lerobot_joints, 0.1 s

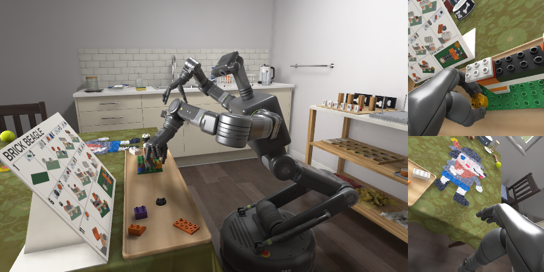R joints 146 62 -79 120 -87 98 -121, 474 -244 205, 0 0 -100, 100 0 0, 96, tips 15 -12 123, 21 106 124, 4 106 125, -13 107 122, -28 104 102. L joints 127 53 -94 118 65 -96 92, 566 248 40, 0 0 -100, -87 -50 0, 24, tips 15 -26 124, 24 -65 126, 6 -65 125, -10 -43 56, -22 -42 51. Torso joints 68. Base. Camera 507 1195 403, -13 -96 -27, -99 14 -2
{"right_j1.pos": 146.4, "right_j2.pos": 61.9, "right_j3.pos": -79.3, "right_j4.pos": 120.3, "right_j5.pos": -86.7, "right_j6.pos": 98.0, "right_j7.pos": -121.5, "right_grip.pos": 100, "right_thumb_x.pos": 15.0, "right_thumb_y.pos": -12.0, "right_thumb_z.pos": 123.1, "right_index_x.pos": 21.1, "right_index_y.pos": 105.7, "right_index_z.pos": 124.2, "right_middle_x.pos": 4.0, "right_middle_y.pos": 106.3, "right_middle_z.pos": 125.3, "right_ring_x.pos": -12.5, "right_ring_y.pos": 106.7, "right_ring_z.pos": 121.6, "right_little_x.pos": -28.1, "right_little_y.pos": 104.4, "right_little_z.pos": 102.2, "left_j1.pos": 126.6, "left_j2.pos": 53.3, "left_j3.pos": -93.5, "left_j4.pos": 118.2, "left_j5.pos": 64.5, "left_j6.pos": -95.6, "left_j7.pos": 91.9, "left_grip.pos": 25, "left_thumb_x.pos": 15.2, "left_thumb_y.pos": -25.9, "left_thumb_z.pos": 124.3, "left_index_x.pos": 23.5, "left_index_y.pos": -64.9, "left_index_z.pos": 125.6, "left_middle_x.pos": 5.7, "left_middle_y.pos": -65.3, "left_middle_z.pos": 124.9, "left_ring_x.pos": -10.1, "left_ring_y.pos": -43.3, "left_ring_z.pos": 55.8, "left_little_x.pos": -22.0, "left_little_y.pos": -42.2, "left_little_z.pos": 50.5, "t1.pos": 67.5, "forward.pos": 0.0, "left.pos": 0.0, "turn_left.pos": 0.0}

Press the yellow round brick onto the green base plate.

{"right_j1.pos": 146.3, "right_j2.pos": 61.9, "right_j3.pos": -79.3, "right_j4.pos": 120.3, "right_j5.pos": -86.7, "right_j6.pos": 98.0, "right_j7.pos": -121.5, "right_grip.pos": 100, "right_thumb_x.pos": 14.9, "right_thumb_y.pos": -12.0, "right_thumb_z.pos": 123.1, "right_index_x.pos": 21.1, "right_index_y.pos": 105.6, "right_index_z.pos": 124.2, "right_middle_x.pos": 3.9, "right_middle_y.pos": 106.3, "right_middle_z.pos": 125.3, "right_ring_x.pos": -12.6, "right_ring_y.pos": 106.7, "right_ring_z.pos": 121.6, "right_little_x.pos": -28.2, "right_little_y.pos": 104.3, "right_little_z.pos": 102.2, "left_j1.pos": 126.5, "left_j2.pos": 53.6, "left_j3.pos": -93.6, "left_j4.pos": 118.3, "left_j5.pos": 64.4, "left_j6.pos": -95.4, "left_j7.pos": 91.7, "left_grip.pos": 10, "left_thumb_x.pos": 17.8, "left_thumb_y.pos": -45.9, "left_thumb_z.pos": 118.4, "left_index_x.pos": 21.8, "left_index_y.pos": -53.4, "left_index_z.pos": 122.1, "left_middle_x.pos": 5.4, "left_middle_y.pos": -56.9, "left_middle_z.pos": 122.0, "left_ring_x.pos": -10.3, "left_ring_y.pos": -43.5, "left_ring_z.pos": 55.6, "left_little_x.pos": -21.6, "left_little_y.pos": -42.2, "left_little_z.pos": 50.4, "t1.pos": 67.5, "forward.pos": 0.1, "left.pos": 0.0, "turn_left.pos": 0.0}
